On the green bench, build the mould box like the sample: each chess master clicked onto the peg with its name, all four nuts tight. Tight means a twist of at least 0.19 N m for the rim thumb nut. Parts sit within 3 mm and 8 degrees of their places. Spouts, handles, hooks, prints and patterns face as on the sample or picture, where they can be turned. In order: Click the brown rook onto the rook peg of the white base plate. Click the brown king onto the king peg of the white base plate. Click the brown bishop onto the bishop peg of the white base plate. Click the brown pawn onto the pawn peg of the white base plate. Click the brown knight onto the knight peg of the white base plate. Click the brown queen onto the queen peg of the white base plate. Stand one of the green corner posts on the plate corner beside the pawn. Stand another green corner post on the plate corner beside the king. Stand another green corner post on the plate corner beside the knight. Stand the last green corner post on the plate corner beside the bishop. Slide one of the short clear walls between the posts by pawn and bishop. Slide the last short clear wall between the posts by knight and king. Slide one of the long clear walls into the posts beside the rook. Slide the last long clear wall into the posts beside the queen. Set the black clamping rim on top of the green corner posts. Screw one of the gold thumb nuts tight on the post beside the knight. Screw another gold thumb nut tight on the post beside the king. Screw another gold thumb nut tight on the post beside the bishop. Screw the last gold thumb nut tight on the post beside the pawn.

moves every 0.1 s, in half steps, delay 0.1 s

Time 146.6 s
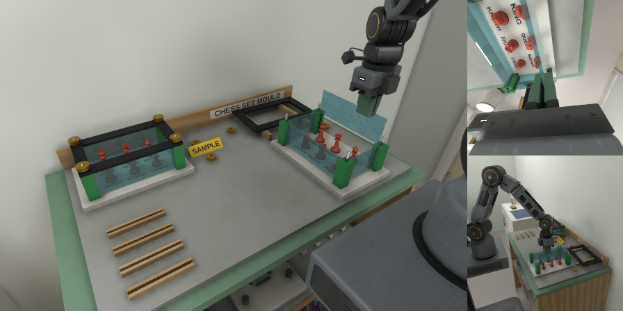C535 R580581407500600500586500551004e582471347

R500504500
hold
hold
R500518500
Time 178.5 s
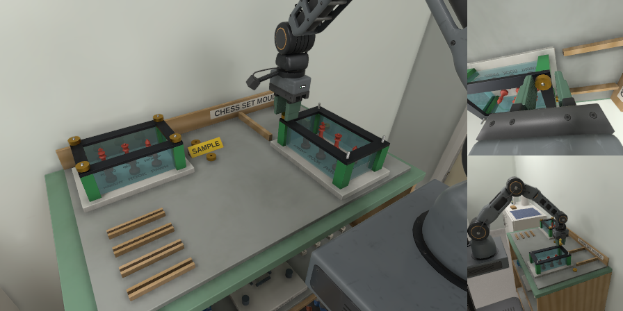C535 R536591424499600498433501574035e561487364

R500500500502388501500
R500500500502388501500
R500498500502398501500
R500500500500438500500
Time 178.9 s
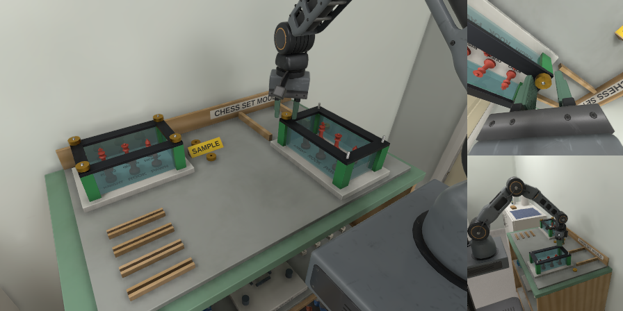C535 R535591425499600499400499500034e561487364

R500500500500478500500
R500500500
hold
hold
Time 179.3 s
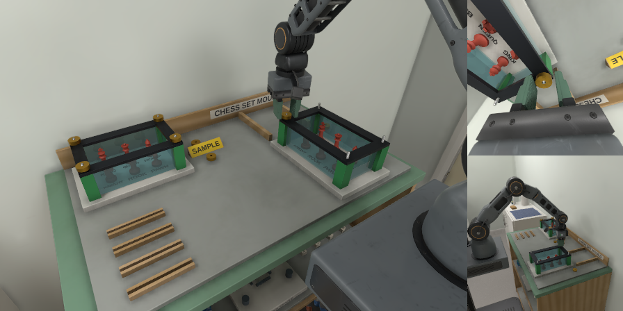C535 R536591425499600499402499482034e561487364

hold
R500500500500500500488
R502500501
hold
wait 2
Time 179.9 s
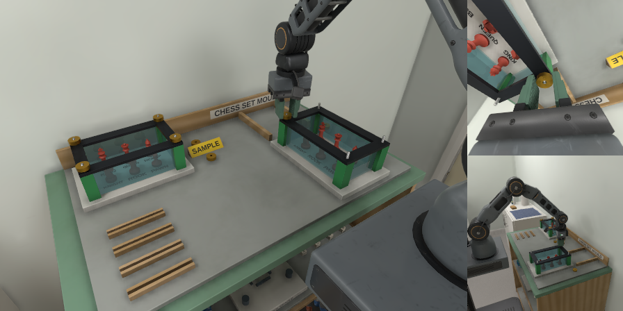C535 R536591425499600499402499482027e561487364

hold
R501500498500524500495
R501500498498570499500
R500500500498600499500
R498500499498610499500
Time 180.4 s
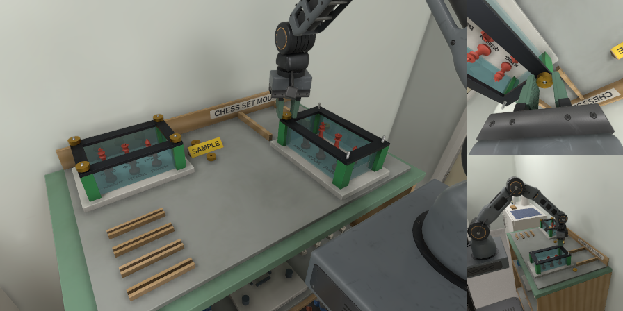C535 R536591425499600498401500516027e561487364

R498500499499612497500
R496500500498610499500
R494500501498610499500
R493500503500612500500
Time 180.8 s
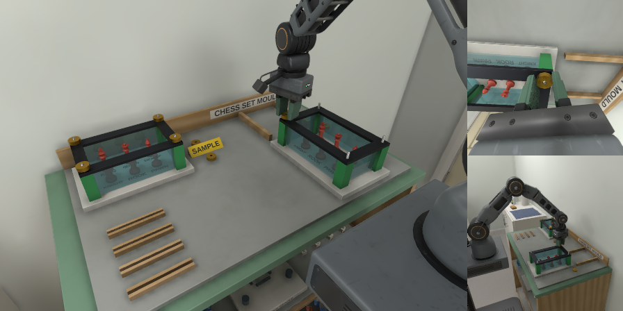C535 R537591424500600498445502584026e561487364

R495500504500612500500
R496500507500612500500
R496500507501612498500
R496500507501610498500
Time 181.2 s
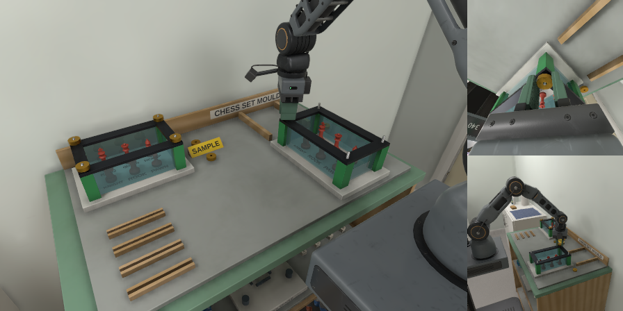C535 R536591424500600498526502597026e561487364

R495500509500610500500
R495500509503612499500
R496500510503612499500
R498500511503612499500
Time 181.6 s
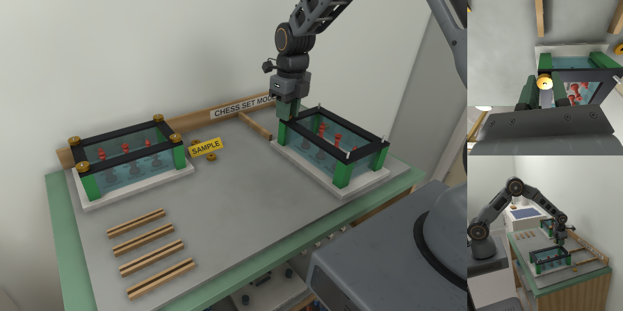C535 R536591423500600498589501546026e561487364

R498500511501612498500
R498500511501610498500
R498500511503610499500
R501500510503612499500
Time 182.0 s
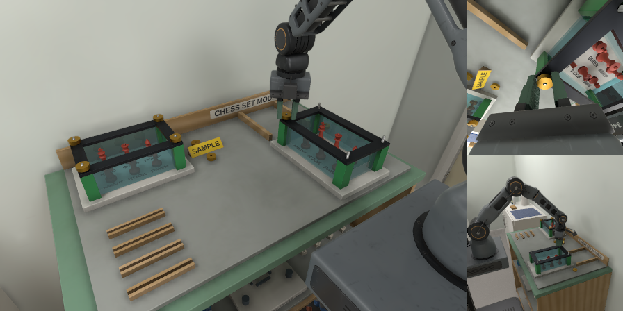C535 R536591423500600497594499465025e561487364

R501500510501612498500
R501500510501612498500
R502500508501610498500
R502500508501610498500
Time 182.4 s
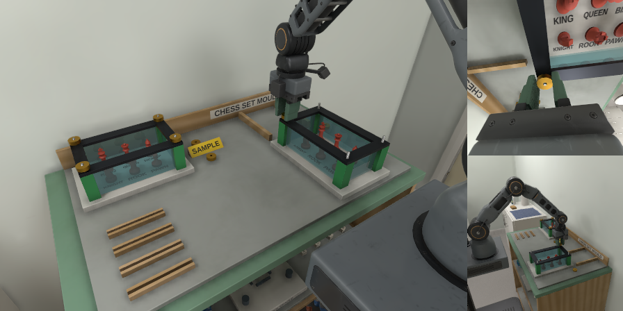C535 R536591424499600498536498407025e561487364

R502500508499612497500
R502500508499612497500
R503500507499612497500
R501500506501610498500
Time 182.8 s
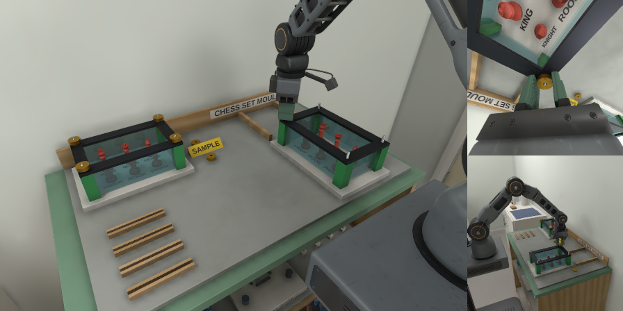C535 R536591424499600498455498411025e561487364

R501500506501586498500
R501500506501542498500
hold
hold
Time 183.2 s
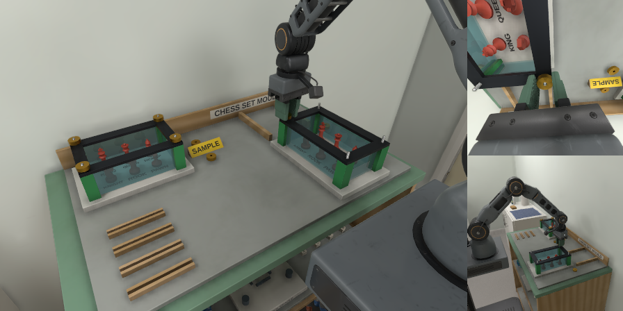C535 R536591424499600498418498443025e561487364

R501500506501500498510
R501500506501500498509
hold
hold
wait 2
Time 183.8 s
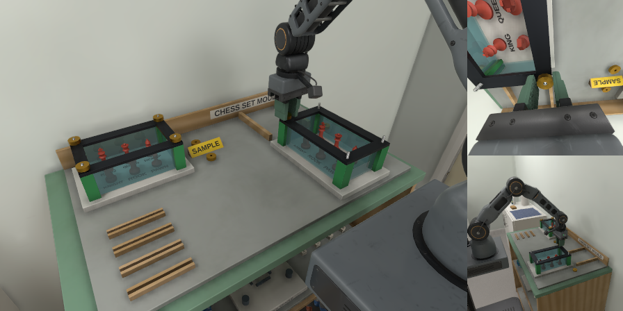C535 R536591425500600498418499443034e561487364

R500500500502492501500
R500500500502454501500
R500500500500412500500
R498500499500394500500
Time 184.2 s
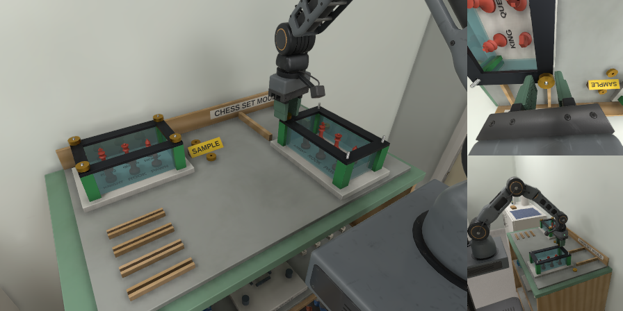C535 R536591425500600499434499425034e561487364

R500500500502390501500
R500500500501390503500
R500500500499390502500
R500500500502390501500
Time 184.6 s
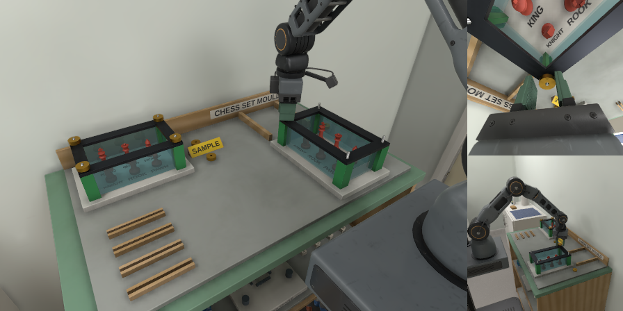C535 R536591425499600498511498401035e561487364

R502500501502390501500
R502500501502390501500
R500500500500390500500
R500500500500388500500
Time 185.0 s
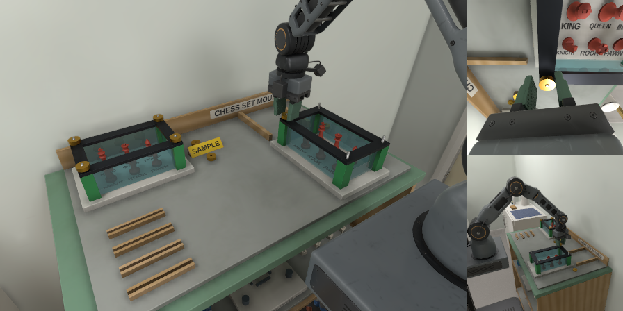C535 R536591425500600499581500441034e561487364

R500500500502388501500
R500500500501390503500
R500500500499390502500
R500500500502390501500
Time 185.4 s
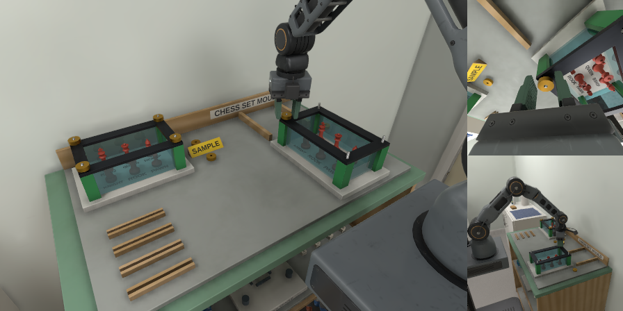C535 R536591425499600498598501521034e561487364

R500500500502390501500
R500500500502390501500
R500500500502390501500
R500500500502390501500
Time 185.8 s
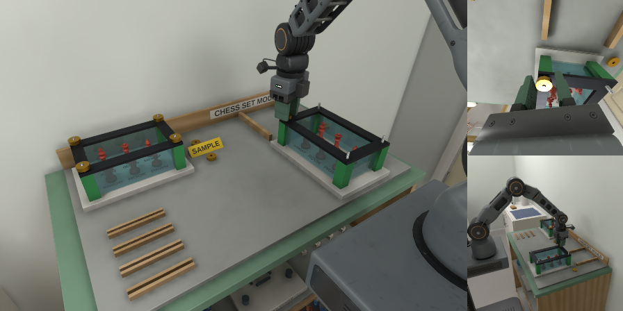C535 R536591425499600499550501587034e561487364

R500500500500390500500
R500500500500390500500
R500500500502390501500
R502500501502390501500
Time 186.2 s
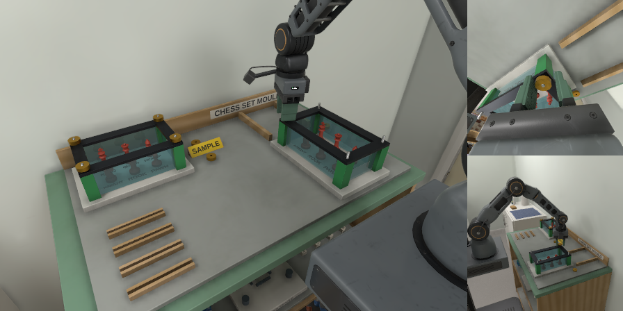C535 R536591425500600498469502595034e561487364

R500500500502388501500
R500502500502388501500
R500500500502390501500
R500500500500390500500
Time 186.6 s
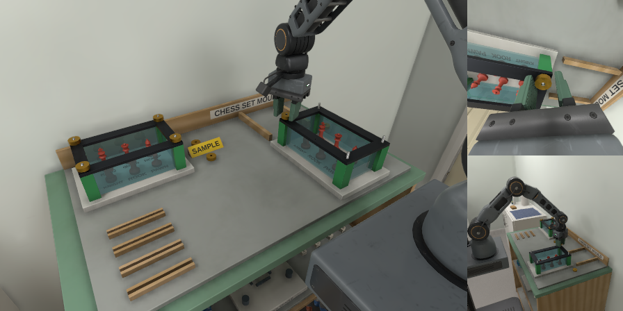C535 R536591425500600499408500540034e561487364

R500500500500398500500
R500500500499436502500
hold
hold
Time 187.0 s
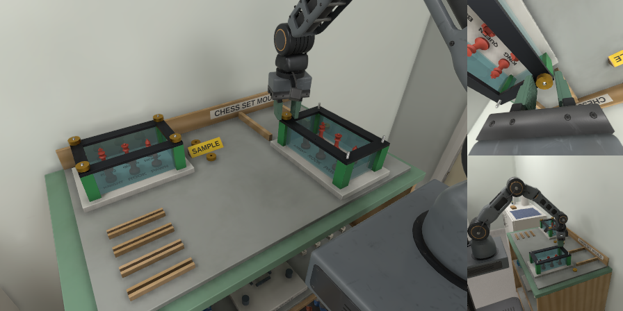C535 R536591425500600498402499482034e561487364

hold
R500500500500500500488
R501500498
hold
hold
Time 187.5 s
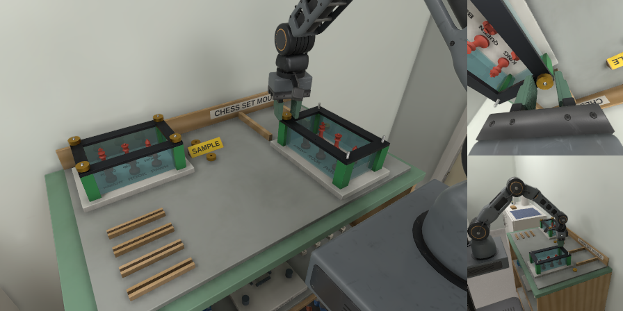C535 R536591424499600498402499482028e561487364

hold
hold
R500500500501524498494
R500500500501570498500
R500500500500600500500
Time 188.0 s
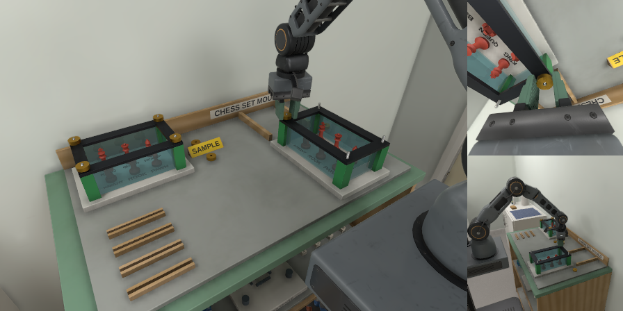C535 R536591424500600499400500496027e561487364

R500500500498608499500
R499500502498610499500
R497500501498612499500
R497500501499612497500
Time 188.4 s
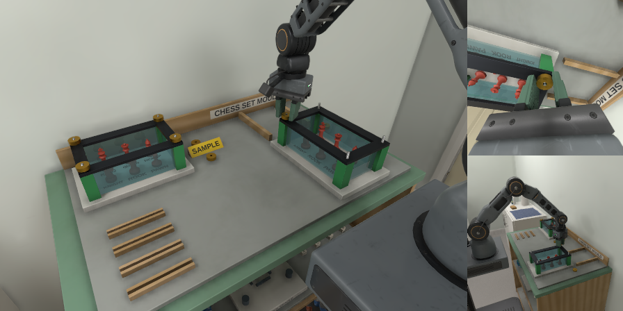C535 R536591424499600499429500571027e561487364

R496500502498610499500
R496500502498610499500
R495500504498610499500
R495500504498610499500
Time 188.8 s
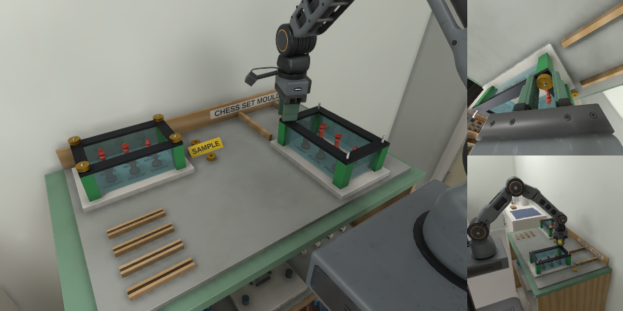C535 R537591424500600499505501600027e561487364

R496500507500610500500
R496500507500610500500
R495500509500610500500
R496500510502612501500
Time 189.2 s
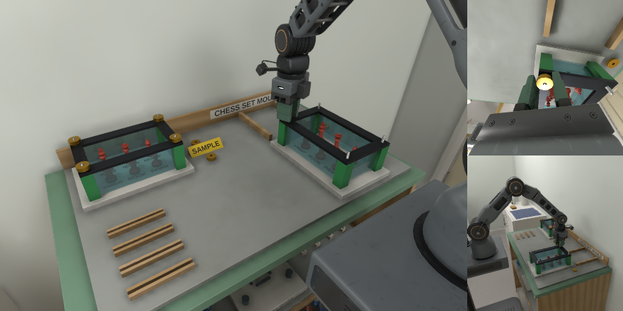C535 R536591423500600498577501563027e561487364

R496500510503612499500
R496500510503610499500
R499500509501610498500
R501500510501610498500
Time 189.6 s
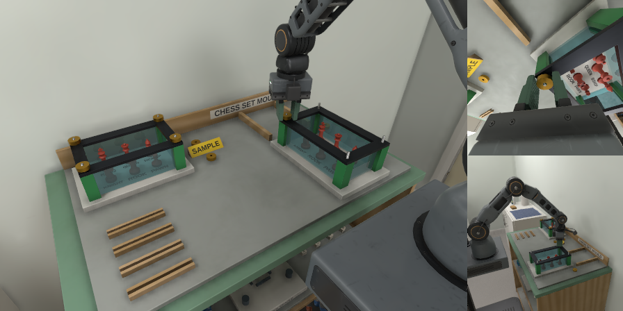C535 R536591423500600498599500485027e561487364

R501500510501610498500
R501500510501612498500
R504500509501612498500
R504500509499610497500
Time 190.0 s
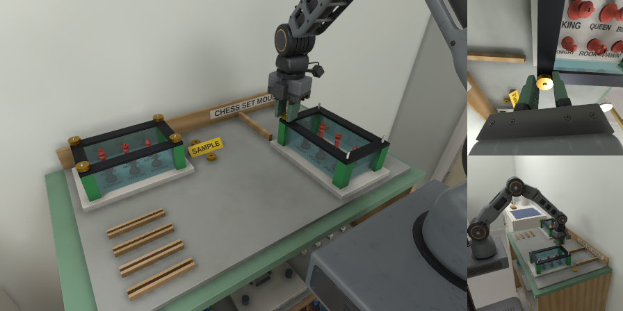C535 R535591423499600498554499416027e561487364

R505500508499610497500
R505500508499610497500
R504500505499610497500
R504500505499610497500
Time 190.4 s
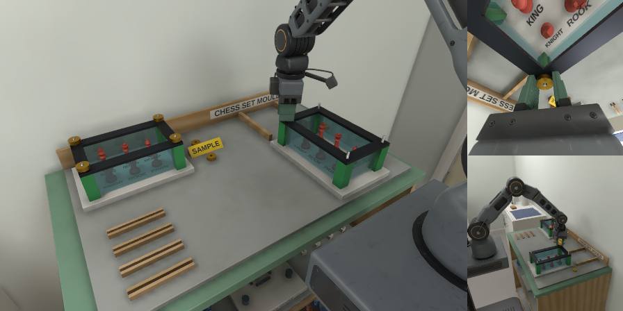C535 R535591424499600498475498403027e561487364

R504500505499610497500
R503500502499586497500
R503500502500542500500
hold
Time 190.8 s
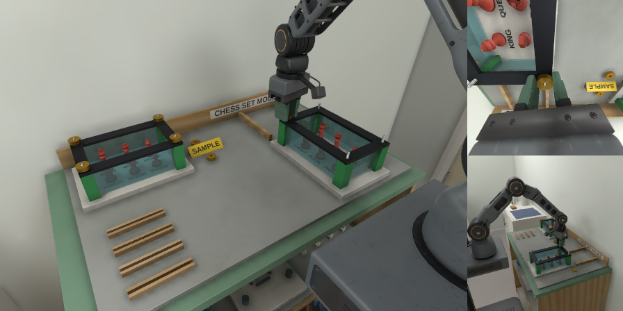C535 R536592424499600499419499442027e561487364

hold
R503500502500500500510
R503500502500498500507
hold
hold
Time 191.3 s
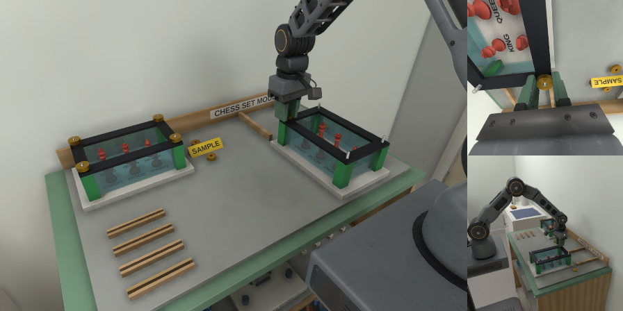C535 R536592424499600499418499443027e561487364

hold
hold
R498500499500492500500
R500500500500454500500
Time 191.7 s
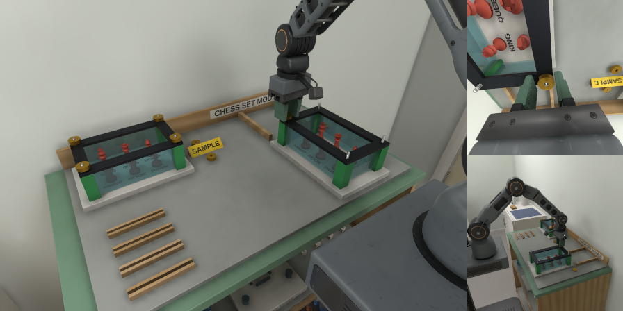C535 R536592424499600499418499442034e561487364

R500500500500412500500
R500500500502394501500
R500500500502390501500
R500500500502390501500
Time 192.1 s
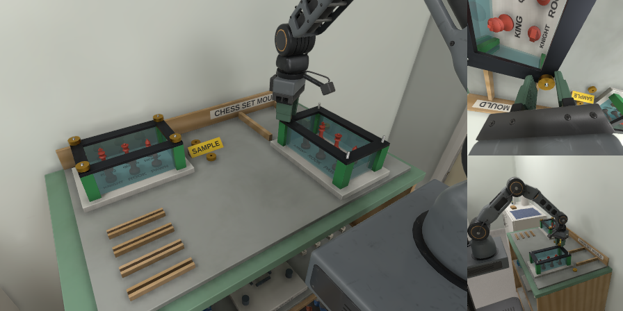C535 R536592424499600499470499405034e561487364

R500500500500390500500
R500500500500390500500
R500500500502390501500
R500500500501390503500
